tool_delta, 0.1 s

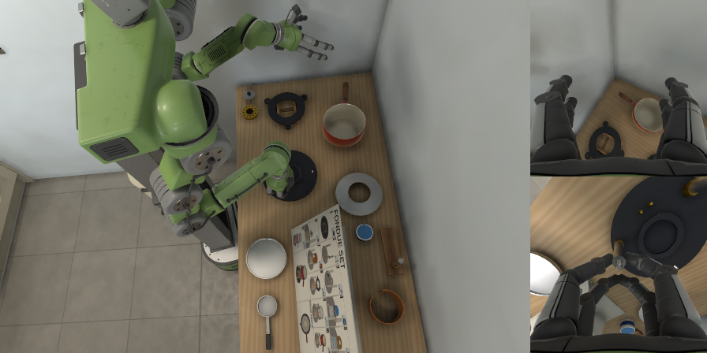R -77 1178 453, 0 100 0, 54 0 84, 11, tips 18 -13 145, 18 14 146, -18 4 146, -18 -5 146. L 52 878 844, 72 58 40, 49 0 -87, 126, tips 18 74 147, 18 -74 147, -18 -74 147, -18 74 147. Base. Camera 2040, -11 91 39, 99 11 0

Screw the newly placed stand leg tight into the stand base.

R500498499500500513489t501527484i500459473m500459467r500541468 L500500500i500500500
